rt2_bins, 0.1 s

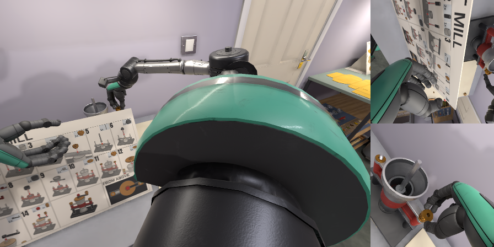R 482 -589 161, 3 0 -100, 94 -33 3, 19, tips 12 27 125, 27 61 126, 9 62 125, -10 42 62, -22 40 56. L 419 -286 283, -27 -95 -17, 1 -18 98, 30, tips 15 -24 124, 21 -69 126, 4 -69 125, -12 -70 122, -28 -72 109. Base. Head -73 38. Camera 44 -83 565, 20 -76 -62, -96 -29 4

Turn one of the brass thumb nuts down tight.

0 128 128 128 128 128 128 243 129 128 127 127 128 128 127 128 128 128 128 128 128 128 128 128 128 128 128 128 128 176 128 128 128 128 128 128 128 128 128 128 128 128 128 128 128 128 128 128 128 128
